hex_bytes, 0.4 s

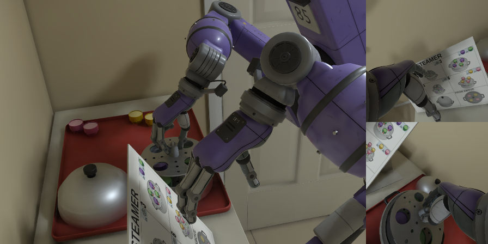R -65 572 844, -1 100 -1, -94 -1 -34, 17, tips 15 30 124, 23 62 125, 6 62 125, -10 43 56. L 26 419 485, 0 100 0, 92 0 40, 96, tips 15 12 123, 21 -106 124, 4 -106 125, -13 -107 122. Base. Camera 693, -4 51 86, 100 7 0

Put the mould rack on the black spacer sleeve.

7FE801882800800800FBC800800800800800800800800800800800800800800800800800800000800800800800800800800800800800800800800800800
